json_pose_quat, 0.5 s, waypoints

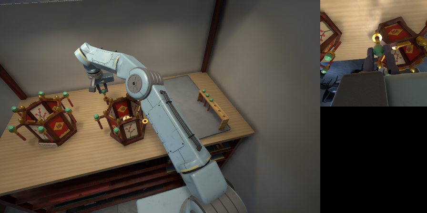R 678 302 239, 0 0 -100, 8 -100 0, 21. Base. Camera 18 164 748, 67 -18 -72, -25 -97 0
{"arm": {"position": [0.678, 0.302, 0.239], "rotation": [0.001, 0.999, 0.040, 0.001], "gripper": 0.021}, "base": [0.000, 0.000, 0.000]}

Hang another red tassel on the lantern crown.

{"arm": {"position": [0.679, 0.302, 0.195], "rotation": [0.001, 0.999, 0.040, 0.002], "gripper": 0.000}}
